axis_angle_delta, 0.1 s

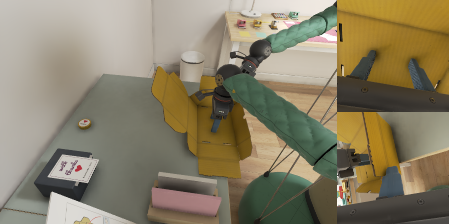R 467 -181 821, 51 57 -64, 1 -75 -66, 0. L 534 -16 766, 7 0 -100, 1 -100 0, 64. Base. Camera 637 595 1328, 10 -75 -65, -99 -14 2

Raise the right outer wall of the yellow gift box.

right position: 0.5 1.5 -0.2; rotation: -0.58 0.63 0.51 7.3; gripper: 0.0
left position: -0.2 0.1 -0.7; rotation: 0.22 0.39 -0.90 0.7; gripper: 6.4
base: 0.0 0.0 0.0
